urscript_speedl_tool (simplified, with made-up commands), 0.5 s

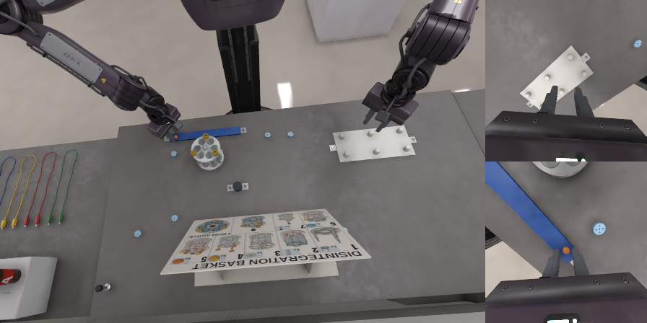R -324 769 448, 0 100 0, -52 0 -86, 22. L 327 633 377, 0 100 0, -74 0 67, 30. Base. Camera 790, -8 92 39, 100 9 0

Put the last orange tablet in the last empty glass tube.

right: speedl(in_tool([0.000, 0.000, 0.001, 0.00, 0.00, 0.00]), a=5)
right: rq_move(232)
left: speedl(in_tool([0.000, 0.000, 0.000, 0.00, 0.00, 0.00]), a=5)
left: rq_move(186)
set_base([0.000, 0.000, 0.000])
